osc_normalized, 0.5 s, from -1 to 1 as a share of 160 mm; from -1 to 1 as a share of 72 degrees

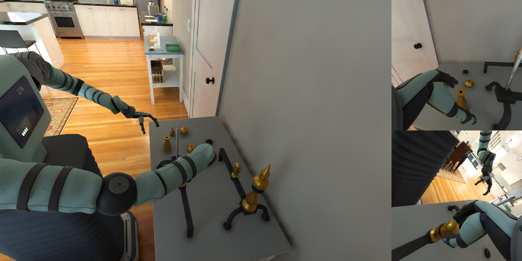R 519 -101 936, 0 0 -100, -44 90 0, 38, tips 12 14 104, 18 64 105, 4 65 105. L 424 204 951, 32 -56 -77, -87 -50 0, 73, tips 13 3 105, 18 -82 106, 3 -82 106. Base. Camera 401 -538 1552, 27 72 -64, 95 -30 6

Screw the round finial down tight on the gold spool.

[0.002, -0.003, -0.008, 0.001, 0.001, -0.010, 0.34, -0.001, 0.032, 0.000, 0.000, -0.025, -0.002, 0.000, -0.045, 0.002, 0.002, -0.001, -0.001, 0.000, 0.000, 0.000, -0.80, 0.000, 0.000, 0.000, 0.000, 0.000, 0.000, 0.000, 0.000, 0.000, 0.000, 0.000, 0.000]
